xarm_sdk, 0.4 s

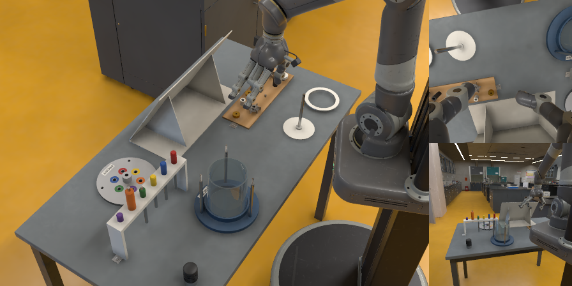R 393 -164 257, 2 4 -100, 56 83 4, 63, tips 0 -53 176, 30 125 157, 0 32 161, -30 125 157. Base. Camera 291 1197 1431, 13 -67 -73, -98 -19 0
arm.set_servo_cartesian([392.6, -164.0, 256.7, 177.4, -0.1, 145.9])
arm.set_gripper_position(349)
arm.move_thumb(0.0, -53.4, 176.2)
arm.move_index(30.3, 124.5, 156.8)
arm.move_middle(0.0, 32.4, 161.5)
arm.move_ring(-30.3, 124.9, 156.8)
base.move(0.0, 0.0, 0.0)

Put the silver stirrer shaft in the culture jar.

arm.set_servo_cartesian([306.0, -237.3, 237.7, 177.5, 0.1, 137.4])
arm.set_gripper_position(207)
arm.move_thumb(0.0, -33.7, 157.4)
arm.move_index(30.3, 124.1, 157.2)
arm.move_middle(0.0, 25.5, 160.2)
arm.move_ring(-30.3, 125.0, 157.0)
